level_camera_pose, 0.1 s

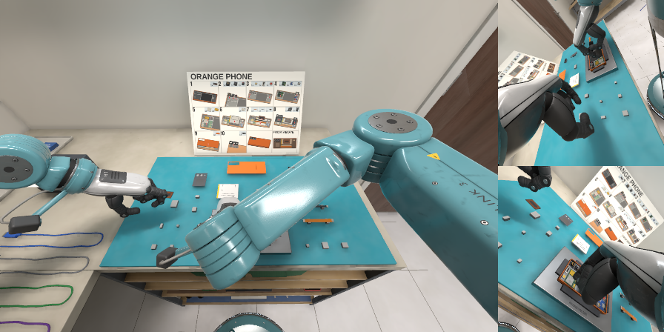R -46 406 179, 0 100 0, 0 0 100, 0, tips 21 44 80, 17 48 124, 6 44 75. L -247 371 214, 0 100 0, -90 0 -43, 13, tips 18 -27 106, 17 -67 108, 7 -43 74. Base. Head 0 46. Camera 466, 0 72 70, 100 0 0
R488601295500600500500500600000t500500500i500500500m500500500 L438593303500600500410500457013t500500500i500500500m500500500 B500500500 E500500

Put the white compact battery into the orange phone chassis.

R488601295500600500499500600000i500498500m500501500 L439593304500600500410500456015t499503501i499497500
